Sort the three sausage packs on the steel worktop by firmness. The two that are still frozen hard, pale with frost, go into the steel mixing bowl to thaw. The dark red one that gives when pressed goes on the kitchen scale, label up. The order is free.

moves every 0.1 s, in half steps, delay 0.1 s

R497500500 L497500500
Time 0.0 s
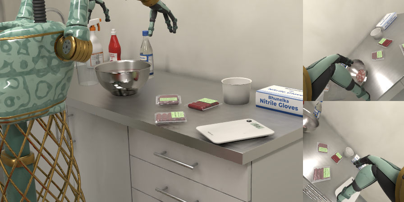C516 R506561669500600500575500566081t513490603i518589604m503590605e441517674 L446558738500600500425500434081t513510603i518411604m503411605e382523754

R497504500 L497504500
R496514498e504516502 L496516498e503516500
R496528498e503532500 L496530498e503532500
R497540500e503542500 L497540500e501542502
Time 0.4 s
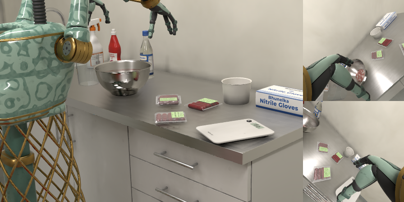C516 R506564669500600500575500566081t513490603i518589604m503590605e441518674 L445560738500600500425500434081t513510603i518411604m503411605e382524754

R497550500e504544502 L497550500e503544503
R497550500e504542502 L497550500e503544503
R497542500e504542502 L497542500e503542503
R497540500e504542502 L497540500e503542503
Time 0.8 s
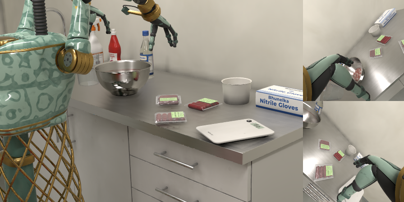C516 R506575669500600500575500566081t513490603i518589604m503590605e441527674 L445571738500600500425500434081t513510603i518411604m503411605e382534755

R497540500e504542502 L496540498e504542502
R496538498e503542500 L496538498e503542500
R496540498e503542500 L499542498e503542500
R499540498e504542502 L499542498e503542500
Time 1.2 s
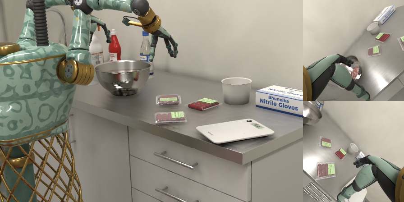C516 R505585669500600500575500566081t513490603i518589604m503590605e441539674 L445581738500600500425500434081t513510603i518411604m503411605e382545755

R499538498e504542502 L497538500e501542502
R497534500e503542503 L497534500e501542502
R497526500e501540502 L497526500e502538499
R497512500e503522500 L497514500e502522499
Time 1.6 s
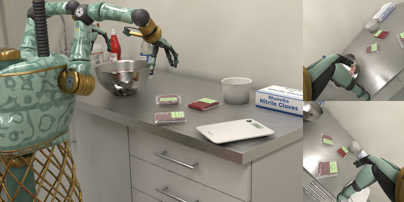C516 R506592669500600500575500566081t513490603i518589604m503590605e441545674 L446588738500600500425500434081t513510603i518411604m503411605e382552755

hold
L496500498
hold
R497502500
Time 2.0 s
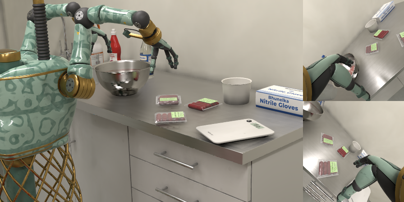C516 R506592669500600500575500566081t513490603i518589604m503590605e441548674 L445589738500600500425500434081t513510603i518411604m503411605e382554754

hold
Rt500498500i500503499m500501500
Rt500492496i500510495m500506497
Rt498486492i500516490m500513492
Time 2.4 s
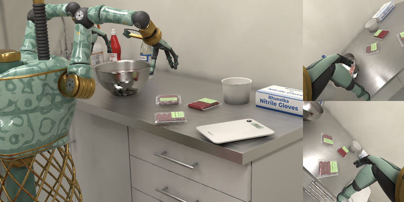C516 R506593669500600500575500566081t512487602i518592603m503591605e441548674 L445589738500600500425500434081t513510603i518411604m503411605e382554754

Rt500483488i500517488m500515490
Rt499486489i500515489m500515489
Ri500510491m500510492
Rt501496496i500504495
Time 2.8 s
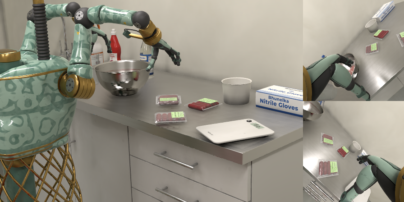C516 R506593669500600500575500566081t512471591i518608593m503607594e441548674 L445589738500600500425500434081t513510603i518411604m503411605e382554754

hold
hold
R497502500
R494508505500496506500
R490518513499490511500
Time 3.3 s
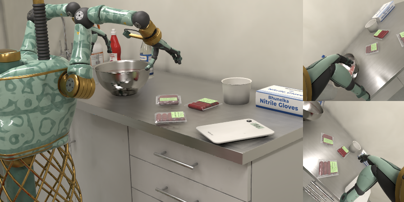C516 R505593669499600500575501567081t513469589i518610589m503610591e442548674 L445589738500600500425500434081t513510603i518411604m503411605e382554754

R487528522499486517500e516500494
R481536530498482523500e521500490
R473540536501476528500e526500491
R465544543502470533500e532502488
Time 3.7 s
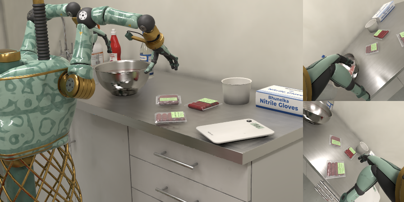C516 R503599674487599498567510574081t513469589i518610589m503610591e444548673 L445589738500600500425500434081t513510603i518411604m503411605e382554754

R457546545500466537500e534502487
R448542547501462538500e537504484
R439536549503456540500e540506485
R432528547503452540500e543508482
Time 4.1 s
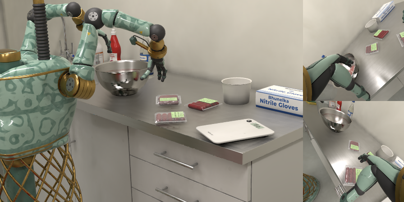C516 R491609685458590490536526590081t513469589i518610589m503610591e453549669 L445589738500600500425500434081t513510603i518411604m503411605e382554754

R429516543504450539500e543510479
R427506538506446535500e543512479
R427498528506444535500e547516478
R431494514504442533500e553524479
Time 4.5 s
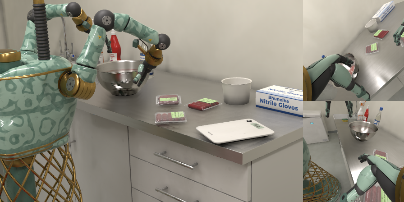C516 R478612693443578474496529596081t513469589i518610589m503610591e459550665 L445589738500600500425500434081t513510603i518411604m503411605e382554754

R443492501502442527500e555530482
R465494493501448517500e557534478
R495500488504460499500e558538466
R523506491512474480500e553540455
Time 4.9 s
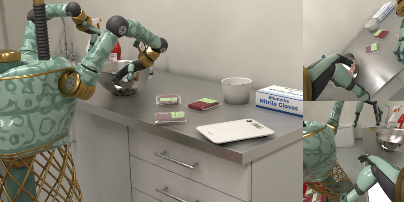C516 R466610694445567450451523584081t513469589i518610589m503610591e470555660 L445589738500600500425500434081t513510603i518411604m503411605e382554754

R541506499518486469500e547542450
R553500507524498464500e541544452
R563494512529510463500e532544451
R569486513531520463500e525544452
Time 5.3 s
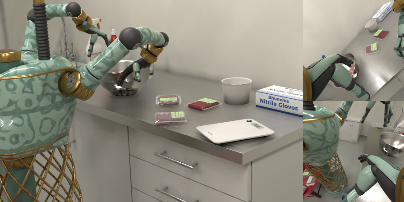C516 R478611694469585456447523582081t513469589i518610589m503610591e482567646 L445589738500600500425500434081t513510603i518411604m503411605e382554754

R572476507530526464500e519542455
R572472501528532468500e513538460
R570470496528534471500e509534464
R566468488526534475500e506530466
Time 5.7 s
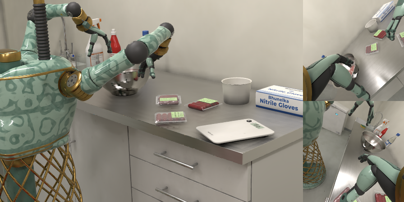C516 R495607696486597482472513595081t513469589i518610589m503610591e485575635 L446589738500600500425500434081t513510603i518411604m503411605e382555754

R557470483521530482500e504526473
R547476484517526486500e502520480
R535482486514522488500e501516486
R522486489509516492500e499510490
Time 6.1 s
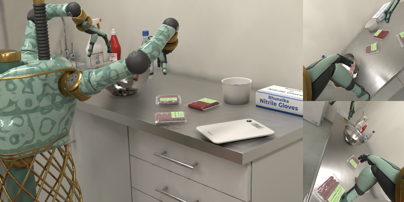C516 R508601693497600500495500600081t513469589i518610589m503610591e485580630 L445589738500600500425500434081t513510603i518411604m503411605e382554754

R509492492503508495500e500504497
hold
R497500500
L497500500
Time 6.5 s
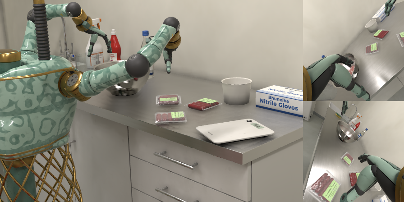C516 R511599692500600503501497600081t513469589i518610589m503610591e484581629 L445589738500600500425500434081t513510603i518411604m503411605e382555754

hold
hold
hold
R493498501
R492498499
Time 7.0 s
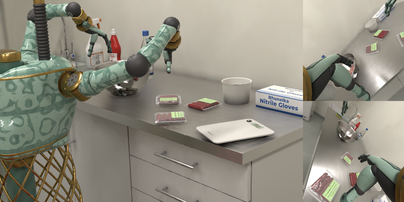C516 R511599692500600502500498600081t513469589i518610589m503610591e484581629 L446589738500600500425500434081t513510603i518411604m503411605e382554754

hold
hold
R496522501t500501501i500498502m500498501
R496548501t500503503i500499501m500499500
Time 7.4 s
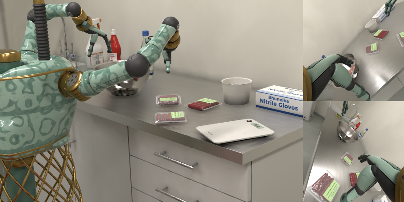C516 R510600692500600503500497600081t513469589i518610589m503610591e484581628 L446589738500600500425500434081t513510603i518411604m503411605e382554754

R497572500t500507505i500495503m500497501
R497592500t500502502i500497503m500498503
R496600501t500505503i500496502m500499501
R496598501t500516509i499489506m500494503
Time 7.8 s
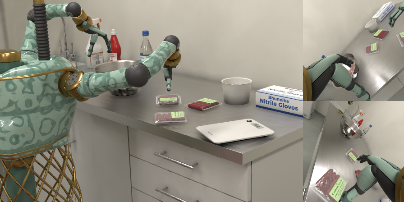C516 R510620692500600502500498600081t513473593i518606593m503608593e484589623 L446589738500600500425500434081t513510603i518411604m503411605e382554754

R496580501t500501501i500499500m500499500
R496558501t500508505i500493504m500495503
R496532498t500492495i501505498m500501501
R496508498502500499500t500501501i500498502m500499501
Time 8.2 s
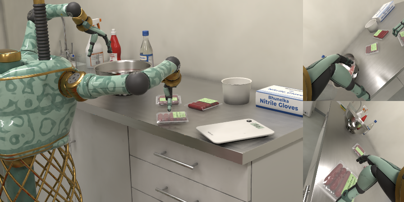C516 R510633692500600502500498600081t513480598i517600596m503604595e484593622 L446589738500600500425500434081t513510603i518411604m503411605e382555754

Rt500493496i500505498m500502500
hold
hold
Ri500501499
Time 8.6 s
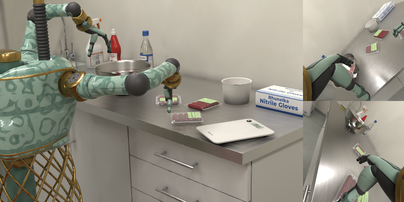C516 R510634692500600503500497600081t513475595i518605594m503606595e484594621 L446589738500600500425500434081t513510603i518411604m503411605e382555754

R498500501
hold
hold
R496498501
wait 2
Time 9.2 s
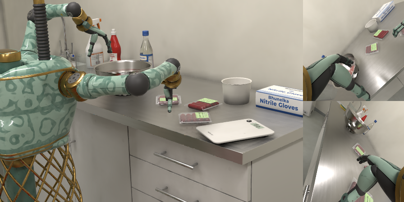C516 R510634692500600503500497600081t513474594i518605594m503606595e484593621 L446589738500600500425500434081t513510603i518411604m503411605e382555754

R516498497t500502501i500499500m500499500
R538498492t500508505i500495503m500496502
R556500489500502500500t500503502i500499501m500498501
R569504488t500509505i500494503m500496502
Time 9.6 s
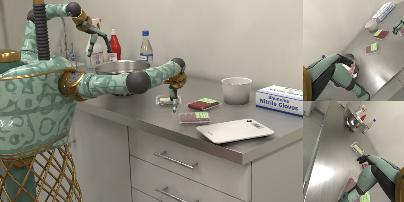C516 R518634691500600503501497600081t513478597i518602596m503603596e486592625 L446589738500600500425500434081t513510603i518411604m503411605e382555754

R572512489t500497498i500502499m500501500
R566524488t500503501i500497502m500498501
R540540492499502498500t500495497i500503499m500501500
R513550497
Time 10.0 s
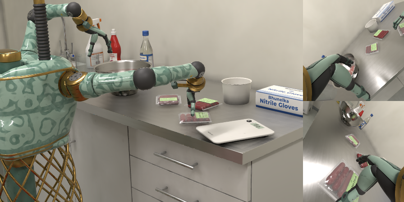C516 R533639688499600503501497600081t513479597i518601596m503602597e490593634 L446589738500600500425500434081t513510603i518411604m503411605e382555754

R499542498i500502499
R496530498
R494514500
hold
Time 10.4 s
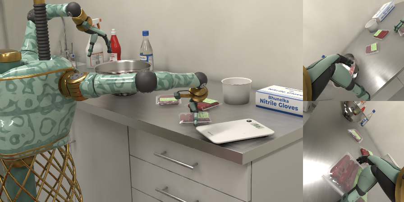C516 R533646688500600503502497600081t513476595i518603596m503603597e490595634 L445589738500600501425500434081t513510603i518411604m503411605e382554754

hold
hold
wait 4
R494496500t500502501i500499501m500499500
R494492500t500506503i500496502m500498501
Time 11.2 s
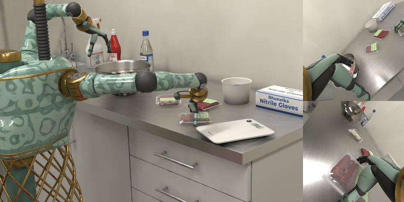C516 R533646688500600503502497600081t513476595i518603596m503603597e490595634 L446589738500600500425500434081t513510603i518411604m503411605e382554754

Rt500504503i500495503m500495503
Rt500503502i500495503
Rt500502501m500496503
Rt500501501i500497502m500496503
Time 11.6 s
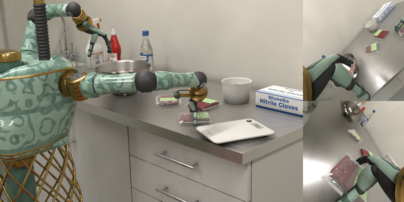C516 R533646688500600503502497600081t513481598i518597599m503598600e490595634 L446589738500600500425500434081t513510603i518411604m503411605e382554754

Rt500502501i500497502m500496503
Rt500502501i500497502m500495503
Rt500503502i500501500m500495503
Rt500503502i500502499m500495503
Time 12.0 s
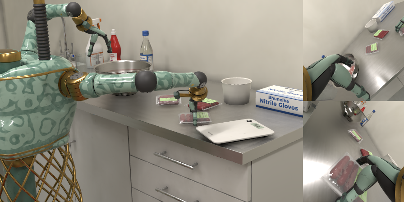C516 R533645688500600503502497600081t513483599i518596600m503594603e490595634 L445589738500600500425500434081t513510603i518411604m503411605e382554754

Rt500503502m500494502
Rt500498499m500497501
Rt500504501i500495502m500496500
Rt500511503i500491504m500494501
Rt500517504i500488504m500492501
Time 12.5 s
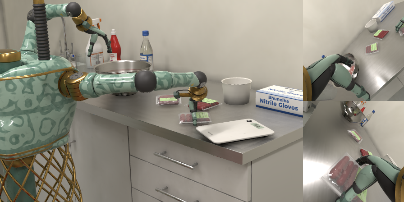C516 R533645688500600503502497600081t513484600i518595600m503593604e490595634 L446589738500600500425500434081t513510603i518411604m503411605e382554754

Rt500515504
Ri500490503m500491501
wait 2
R494486502500500500500 L483506514
R489470509 L468514533
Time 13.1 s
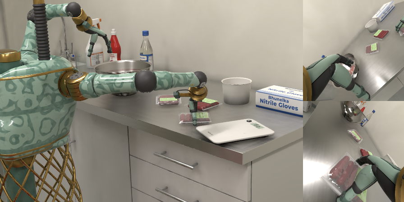C516 R533645688500600503502497600081t513486601i518594601m503592604e490595634 L445589738500600500425500434081t513510603i518411604m503411605e382554754

R473456533501502502500e500488506 L449518551500500497500
R456450553503504503500e501488507 L435524566
R443452569503504503500 L426526574503500497500
R438458579504504505500 L427528575
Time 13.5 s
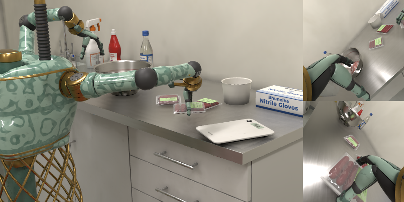C516 R525635699498600504504496600081t514486601i518594601m503592604e490591635 L432595753502600501425502434081t513510603i518411604m503411605e366564765

R440460580505504503500 L433528570502500499500
R441460579505504503500t498513503m501492502 L440526565
R441462579505504506500 L452520552503500500500
R438462579505504506500 L465514535
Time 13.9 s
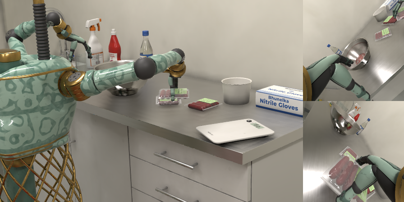C516 R512626718495600507507493600081t513486601i518594601m504593604e490584642 L419600767503600502425503434081t513510603i518411604m503411605e351578769

R438460579507504505500 L482506516
R440460580505504503500
R441460579504504505500
R441460579507504505500e485480568
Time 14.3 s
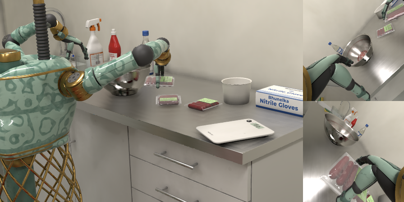C516 R501619734493599510510491599081t513486601i518594601m504593604e489578652 L417601769503600502425504434081t513510603i518411604m503411605e349581769

R438460579507504505500
R438464579505504503500
R440468580505504503500
R438474582507504505500
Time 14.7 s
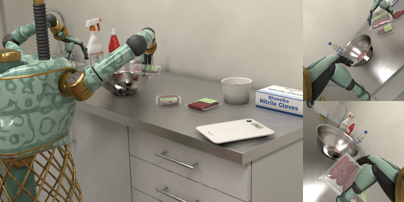C516 R488611752490599513514488598081t513486601i518594601m504593604e483572667 L417601770503600502425504434081t513510603i518411604m503411605e350581769

R438480582507504505500
R438486582507504505500
R439492583507504505500
R441500579505502503500
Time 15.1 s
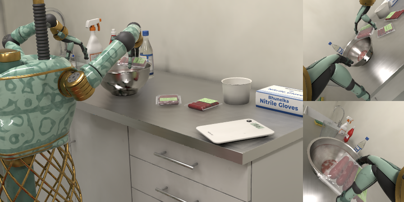C516 R472607775487598517518485597081t513486601i518594601m504593604e470573689 L417601770503600502425504434081t513510603i518411604m503411605e350581769

R449524567504502502500t500512503m500491502
R461548549
R475550529503500500500
R485540513
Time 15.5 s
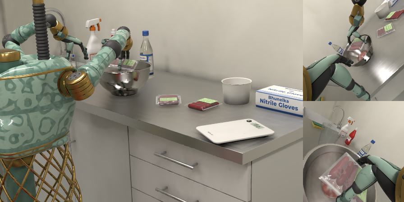C516 R463614787486597518518484597081t513486601i518594601m504592604e460581700 L417601770503600502425504434081t513510603i518411604m503411605e350580769

R493522501
hold
R498502488
hold
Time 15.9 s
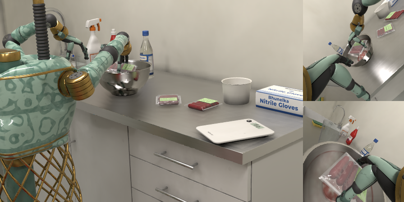C516 R462618789486597519518484597081t513486601i518594601m504592605e456586704 L417601769503600502425504434081t513510603i518411604m503411605e350580769

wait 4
L499498496
hold
L499498493
hold
